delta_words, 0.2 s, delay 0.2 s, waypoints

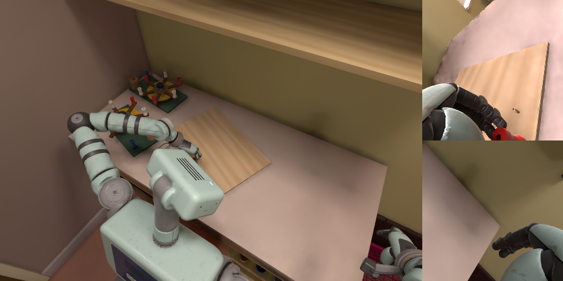R 360 587 126, -1 100 0, 53 0 85, 81, tips 13 -10 103, 18 89 104, 3 90 105. L -107 851 560, 0 100 0, -100 0 9, 14, tips 12 -26 104, 21 -53 105, 5 -53 106. Base. Camera 919, -2 79 61, 100 3 0

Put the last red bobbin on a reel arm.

R left 1 tipaway 0 L left 79 up 20 away 41 ccw 12 close 14t502490498i499505499m500504499 B500500500
